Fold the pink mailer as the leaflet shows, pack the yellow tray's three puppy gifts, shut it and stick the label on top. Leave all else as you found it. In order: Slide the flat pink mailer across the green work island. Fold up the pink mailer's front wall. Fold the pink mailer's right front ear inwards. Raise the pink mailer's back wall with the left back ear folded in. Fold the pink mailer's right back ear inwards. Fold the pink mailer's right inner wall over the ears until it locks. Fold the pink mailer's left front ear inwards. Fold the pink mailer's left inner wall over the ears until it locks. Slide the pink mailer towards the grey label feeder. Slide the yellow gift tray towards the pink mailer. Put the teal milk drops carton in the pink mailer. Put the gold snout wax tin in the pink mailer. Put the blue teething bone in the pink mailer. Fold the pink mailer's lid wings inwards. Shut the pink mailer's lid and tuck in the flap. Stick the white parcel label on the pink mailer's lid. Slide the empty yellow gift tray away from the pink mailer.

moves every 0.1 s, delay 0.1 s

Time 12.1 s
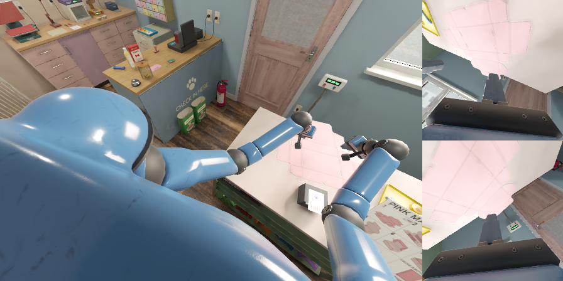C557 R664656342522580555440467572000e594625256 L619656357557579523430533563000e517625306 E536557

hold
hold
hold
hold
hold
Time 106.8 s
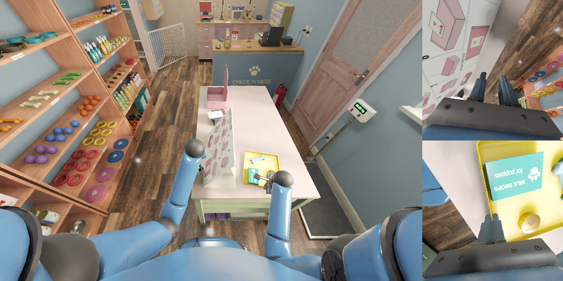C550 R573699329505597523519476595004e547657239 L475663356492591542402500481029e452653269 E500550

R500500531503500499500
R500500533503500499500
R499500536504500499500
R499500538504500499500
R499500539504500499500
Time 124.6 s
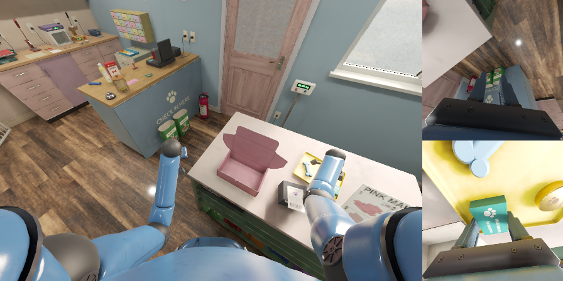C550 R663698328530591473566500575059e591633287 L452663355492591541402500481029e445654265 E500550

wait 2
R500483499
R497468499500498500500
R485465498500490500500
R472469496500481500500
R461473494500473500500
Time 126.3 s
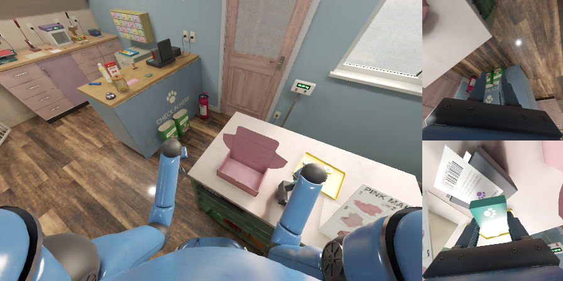C550 R602671320533591526438500579059e548657242 L452663355492591541402500481029e445654265 E500550

R446498508499477501500
R448500516500484501500
R450501524500490501500
R452502530500495501500
R453502534500498500500
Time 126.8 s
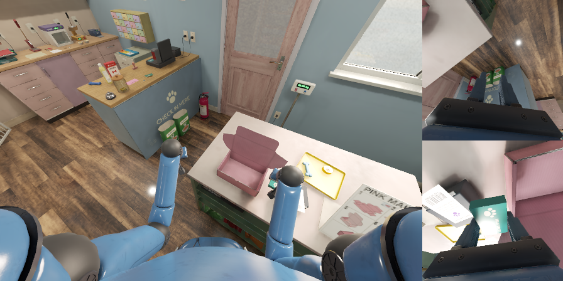C550 R573670328523591534416500555059e548657242 L452663355492591541402500481029e445654266 E500550

R453502536500499500500
R453502536
R457505533
R461510530
R471523522
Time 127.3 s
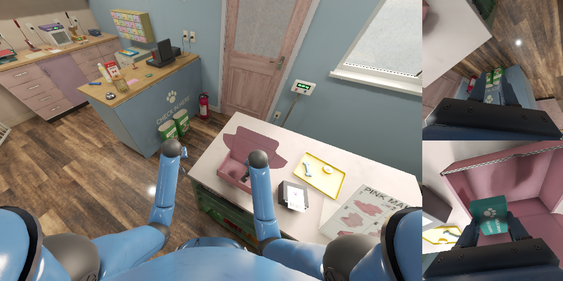C550 R549672346523591534416501554059e546656258 L452663355492591541402500481029e445654265 E500550

R484537512
R493544505
R498544501
R500537499
R500526499500499501513
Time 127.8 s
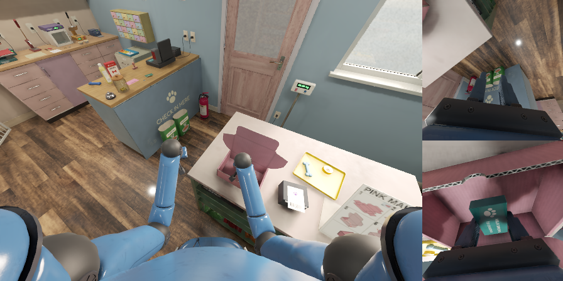C550 R543693351522591534416501554059e546656255 L452663355492591541402500481029e445654265 E500550

R500514499
hold
hold
R500500500
hold
hold
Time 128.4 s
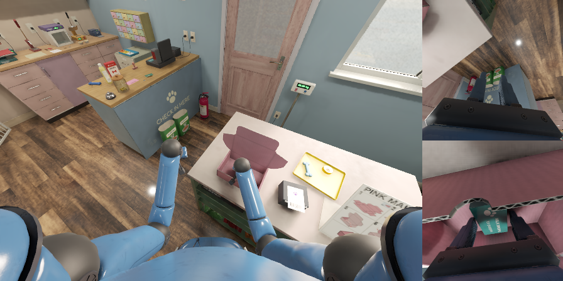C550 R543698351521592534415500553072e546656254 L452663355492591541402500481029e445654265 E500550

R500483500
R500464500
R501452500
R503449498500501500500
R514457492501503499500
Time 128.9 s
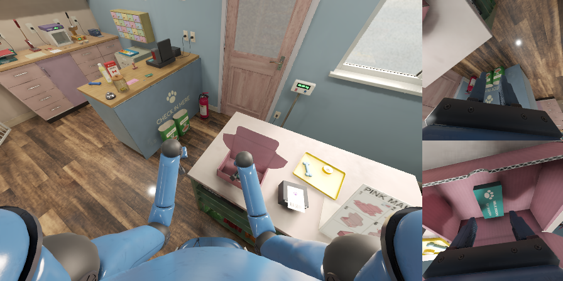C550 R543679351521591534416499554072e545656258 L452663355492591541402500481029e445654265 E500550

R527470485501505499500
R540484478500506499500
R548494474500507498500
R551498471501508498500
R552498471501509498500
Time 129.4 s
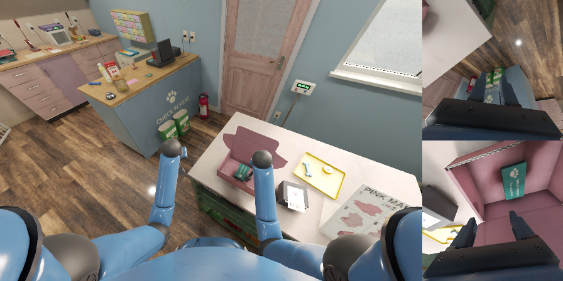C550 R565670339527590533422500563072e548657250 L452663355492591541402500481029e445654265 E500550

R552498471501509498500
R552499471501509498500
R552499471501509498500
R552498472501509498500
R552499474501509498500
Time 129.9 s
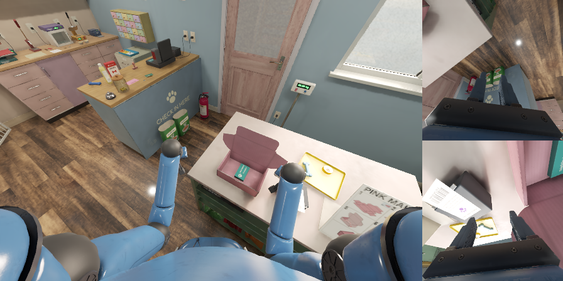C550 R593669323534589530434500575072e548657241 L452663355492591541402500481029e445654265 E500550

R552500479501508498500
R552502489500508497500
R551504501500509497500
R550507514501509498500
R550510524501509498500
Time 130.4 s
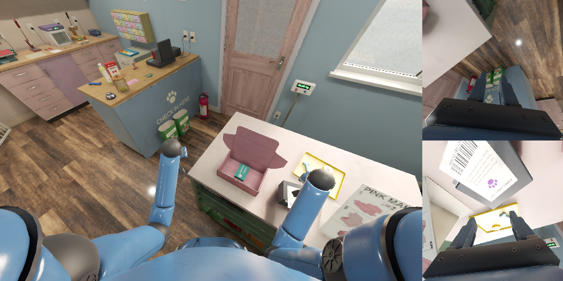C550 R618670319541588526445501583072e551657246 L452663355492591541402500481029e445654266 E500550

R550511529501509498500
R549511531501508498500
R549510532501508498500
R549510532502508498500
R549510532502508498500
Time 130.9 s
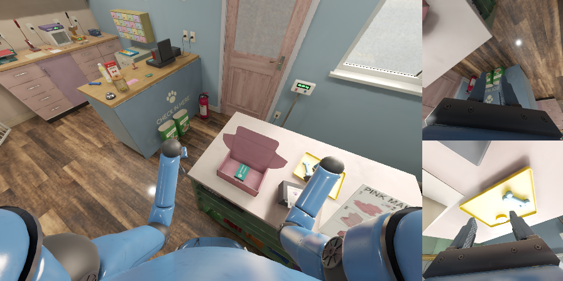C550 R648677336547586520460501592072e570651267 L452663355492591541402500481029e445654265 E500550

R548511531501509498500
R548511532501509498500
R546510531502508498500
R538507526502506498500
R528505519501504499500
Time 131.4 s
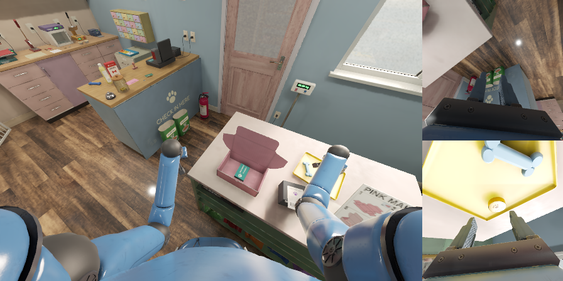C550 R672683351552584513475500597072e587637284 L452663355492591541402500481029e444654265 E500550

R515503511
R504500504501501499500
hold
R499499500500500500500
hold
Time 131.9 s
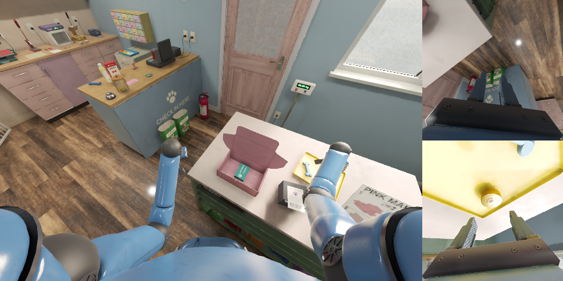C550 R676683354553584513477500597072e591633288 L452663355492591541402500481029e445654265 E500550

R500502501
R500511501
R500520502
R499523501
R499521501
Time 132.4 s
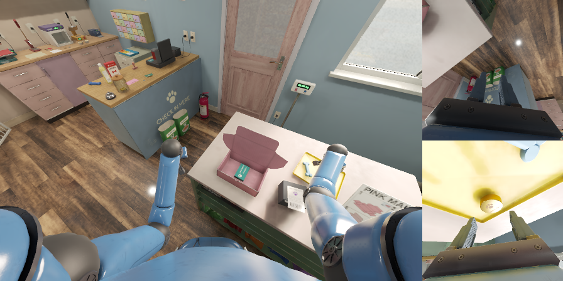C550 R676689355553584513477500597072e591632288 L452663355492591541402500481029e445654265 E500550

R500518500
R500515500
R500509500
hold
hold
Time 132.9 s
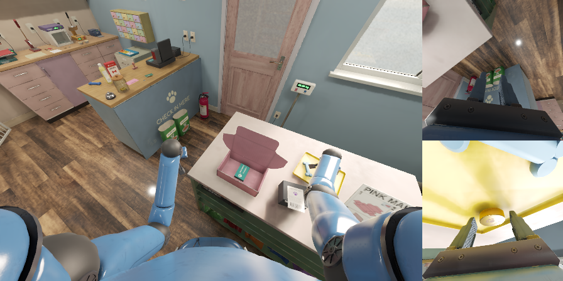C550 R676697355553584513477500597072e592630290 L452663355492591541402500481029e445654265 E500550

R499499499500500500477
hold
hold
hold
hold
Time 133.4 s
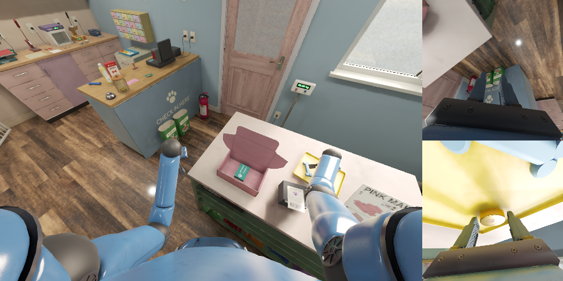C550 R676697355553584513477500597055e592631290 L452663355492591541402500481029e445654265 E500550

hold
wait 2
R500483500
R497467499500498500500
R484467493500493500500
R471475487500488500500
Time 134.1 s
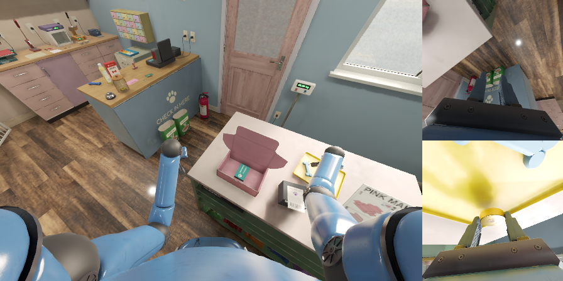C550 R675690355553584514476500597052e590633288 L452663355492591541402500481029e444654265 E500550

R459480483500483500500
R451484480500479500500
R446488478500477500500
R445488477500477500500
R445488477499477500500
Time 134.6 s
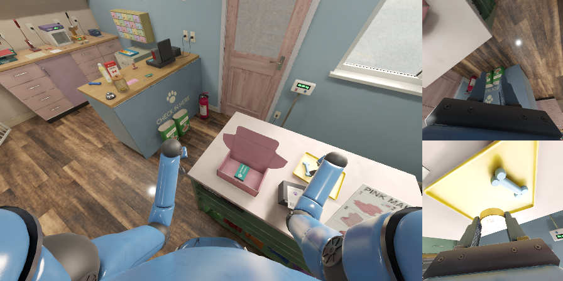C550 R650679344545584532442500581052e570651266 L452663355492591541402500481029e445654265 E500550

R445488477499476500500
R444488477500476501500
R444488477500477501500
R444488478500476500500
R445489480500474500500
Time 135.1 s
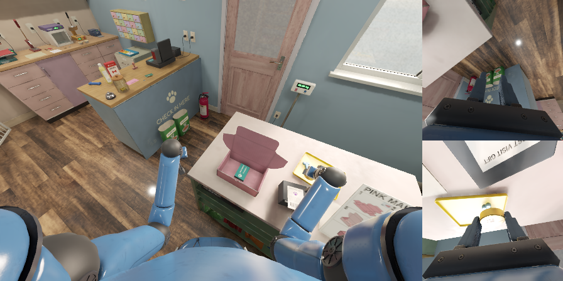C550 R620671332527584548413500549052e554657248 L452663355492591541402500481029e445654265 E500550

R445493484500471501500
R445496489499468501500
R444500495499461500500
R443504500500455501500
R443506506500455501500
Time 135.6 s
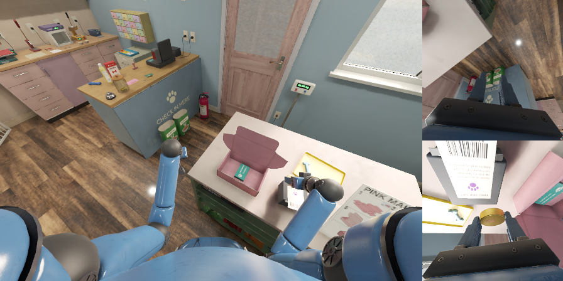C550 R593668326499584554400501497052e547657241 L452663355492591541402500481029e445654266 E500550

R444506512500460501500
R447505518500470501500
R451503524500480501500
R452501529500488501500
R452500534500494500500
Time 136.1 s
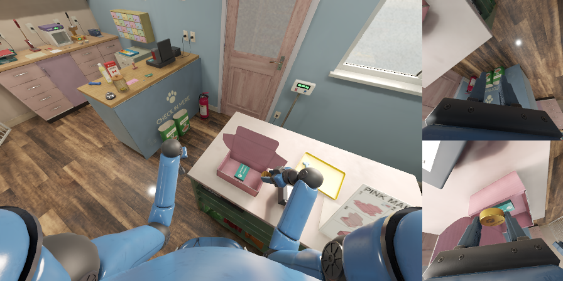C550 R561671335466584542422500437052e550657246 L452663355492591541402500481029e445654265 E500550

R452500537500497500500
R453500538500498501500
R455501537
R457505534500499501500
R466518526
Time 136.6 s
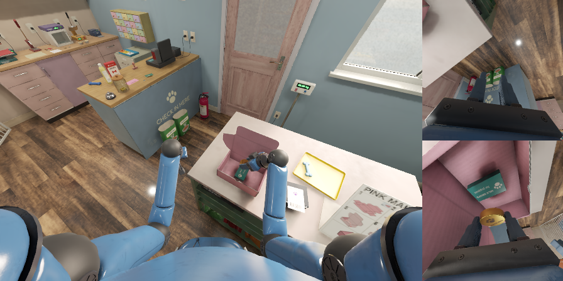C550 R536671354464584540426500433052e550655260 L452663355492591541402500481029e445654265 E500550

R479533517501499500500
R490544508
R497548502
R500541500
R500529500500501500514
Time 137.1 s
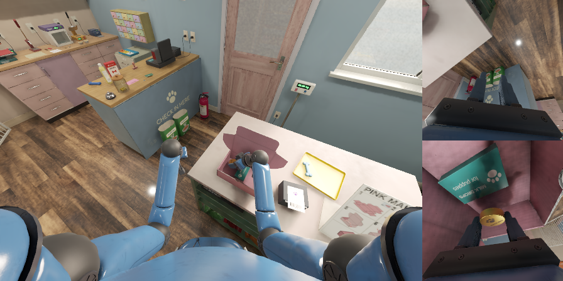C550 R528691360463584540427500432052e549656258 L452663355492591541402500481029e445654265 E500550

R500516500
R500506499500500500500
R500501499
hold
hold
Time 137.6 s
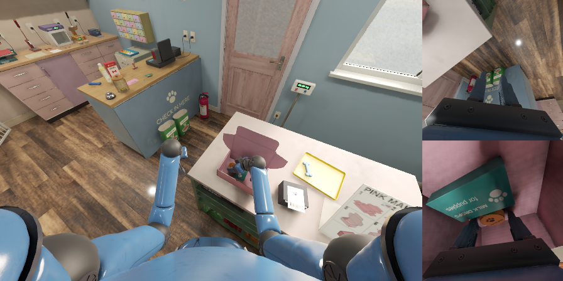C550 R528697360463584540426500432066e549656257 L452663355492591541402500481029e445654265 E500550

hold
hold
R500483500
R500465500
R501453500
R503449498500501500469
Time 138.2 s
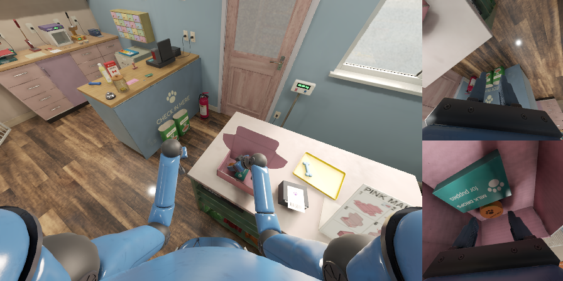C550 R528687360463584540426500432066e549655259 L452663355492591541402500481029e445654265 E500550

R512456492499503500500
R522470483498505500500
R534484474498508500500
R544494468498510500500
R547498466498511499500
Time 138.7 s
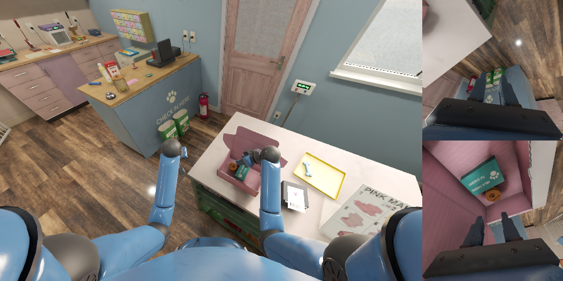C550 R540670351467585542420499440035e550656254 L452663355492591541402500481029e445654265 E500550

R547499465498511499500
R547499465498511499500
R547499466498512499500
R547499466498512499500
R548500467498511499500
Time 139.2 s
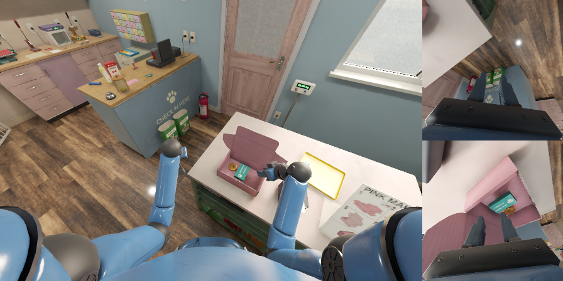C550 R563669335477586545410498456035e549657244 L452663355492591541402500481029e445654265 E500550

R548502475498511499500
R548504485498512499500
R549506499497512499500
R549509511497511499500
R550511521498511499500
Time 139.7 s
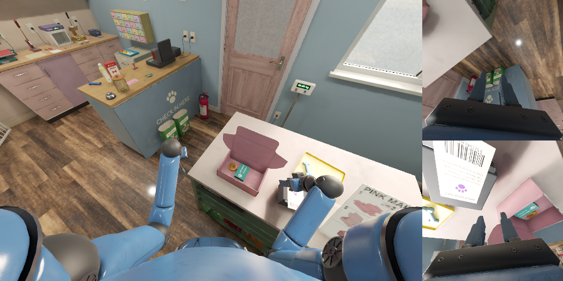C550 R592671325488588546402498479035e553657248 L452663356492591541402500481029e445654266 E500550

R550512527498512499500
R549512530498512499500
R549512531498512499500
R549512531498512499500
R549513531499512499500
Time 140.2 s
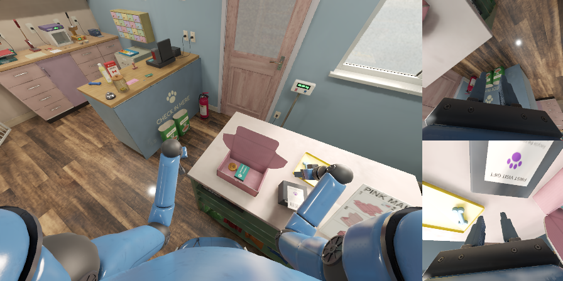C550 R619677340498590543400498500035e569652263 L452663355492591541402500481029e445654265 E500550

R549513531499511498500
R547512529498511498500
R539509524499509499500
R528506518499507499500
R515503510
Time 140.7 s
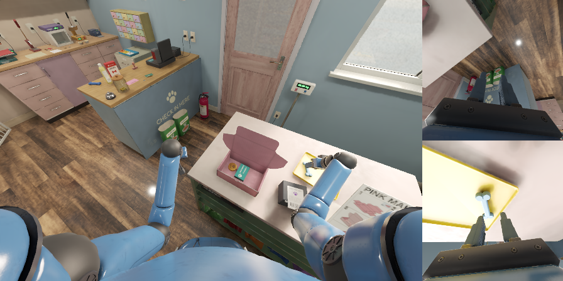C550 R642683354507591540402499519035e583643276 L452663355492591541402500481029e444654265 E500550

hold
hold
hold
R501511502500501500500
R502522504
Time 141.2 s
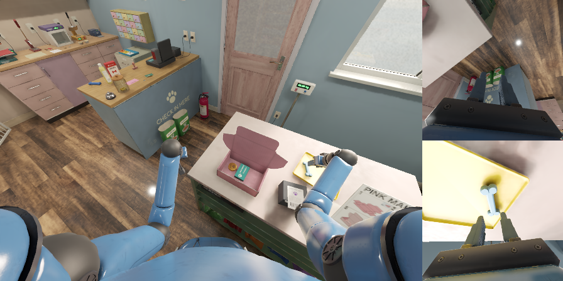C550 R645684356509591539402500521035e584642277 L452663355492591541402500481029e445654265 E500550

R502524503
R501521502501501500500
R500518500
R499515499
R500509499
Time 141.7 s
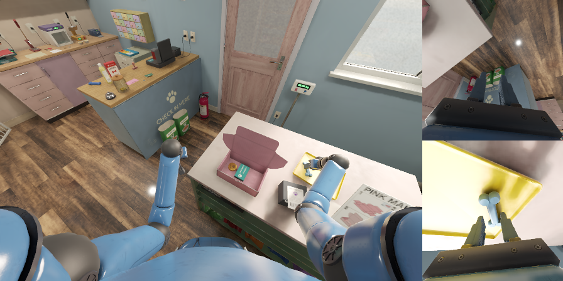C550 R645696357509591540403500523035e583642277 L452663355492591541402500481029e445654265 E500550

R500503500
hold
R500499500500500500477
hold
hold
hold
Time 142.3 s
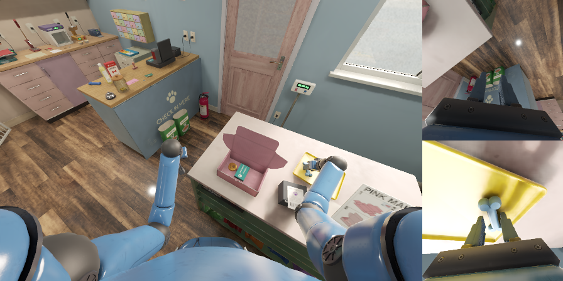C550 R646698357509591540403500523035e583642277 L452663355492591541402500481029e445654265 E500550

hold
hold
hold
hold
R499483500
R497468498
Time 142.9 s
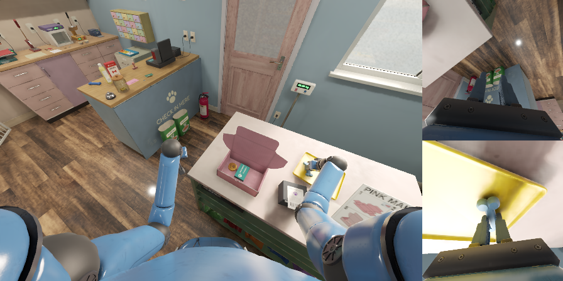C550 R645697357509591540403500523017e583643277 L452663355492591541402500481029e445654265 E500550

R485465490500502500500
R472470482500503500500
R462476475500504500500
R456482471499505500500
R453484470499506500500
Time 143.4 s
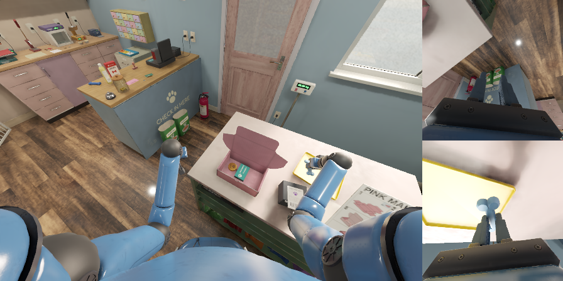C550 R635682350511591540404500527017e575648270 L452663355492591541402500481029e445654265 E500550

R453484470500506501500
R453485470500506501500
R454485470500506501500
R453484470500506500500
R453485471500506500500
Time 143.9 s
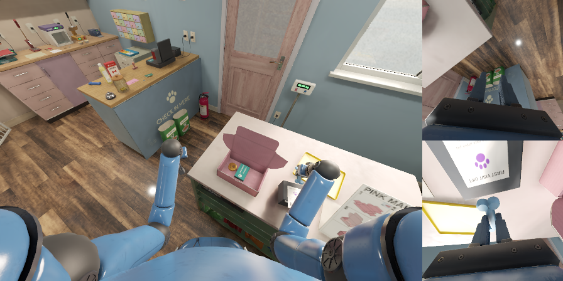C550 R607672332516591538408500539017e554656251 L452663355492591541402500481029e445654265 E500550

R452488473500508501500
R451492478500510501500
R452498495499509500500
R454503514499506500500
R455506528500502501500
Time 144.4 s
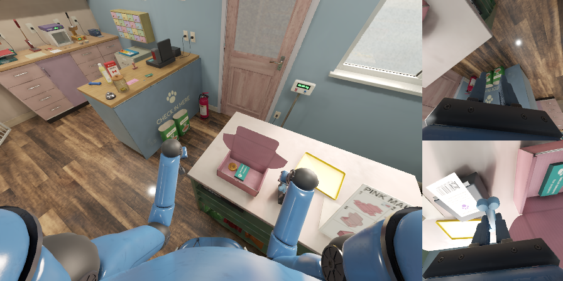C550 R581668324522591534415501553017e548657240 L452663356492591541402500481029e445654266 E500550

R456507535
R459511535
R463516531
R474529521
R485540512
